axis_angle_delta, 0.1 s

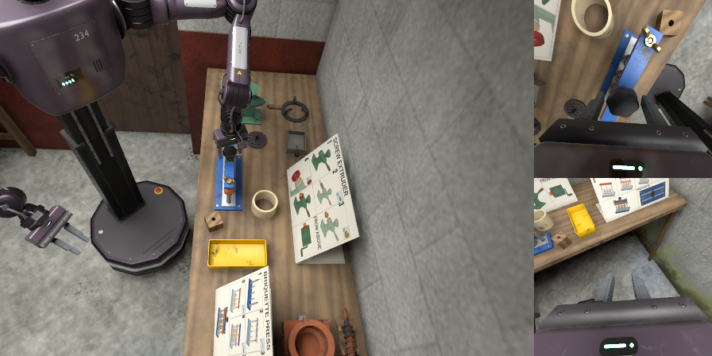R 355 -266 216, 66 26 -71, 38 -93 0, 31. L 397 291 207, 0 0 -100, -41 -91 0, 66. Base. Camera 906 -224 1162, -30 47 -83, 73 67 12

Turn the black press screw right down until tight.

right position: 0.0 0.0 0.0; rotation: -0.61 -0.79 -0.06 0.1
left position: 0.0 0.1 0.0; rotation: 0.00 -0.02 1.00 26.0
base: 0.0 0.0 0.0
